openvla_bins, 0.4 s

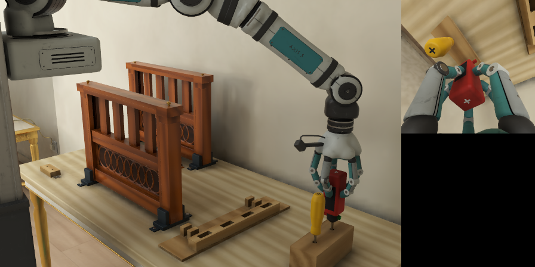R 330 135 1128, 0 96 29, 69 -22 69, 41, tips 0 -26 146, 24 -7 146, 16 25 146, -16 25 146, -27 -8 145. Base. Camera 650, -1 -95 -30

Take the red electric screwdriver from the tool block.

126 76 113 128 128 128 42 128 128 128 128 128 128 129 127 129 128 128 129 128 128 128 128 128 128
